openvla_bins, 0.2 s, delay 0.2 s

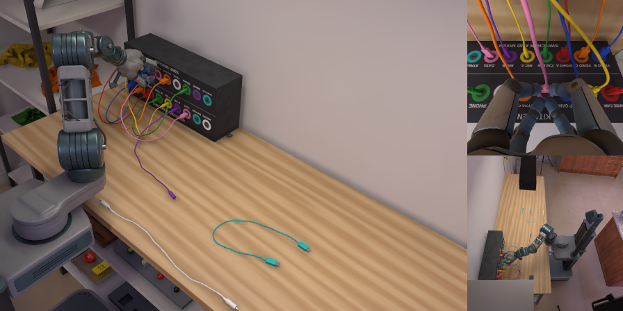R -315 -306 1730, 46 18 87, -20 -93 30, 13, tips 0 -21 157, 21 0 157, 0 11 152, -12 0 152. Base. Camera 1026, 5 -79 -62

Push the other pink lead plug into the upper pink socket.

130 127 131 127 129 126 0 128 131 126 124 128 125 128 124 125 132 128 125 128 128 128
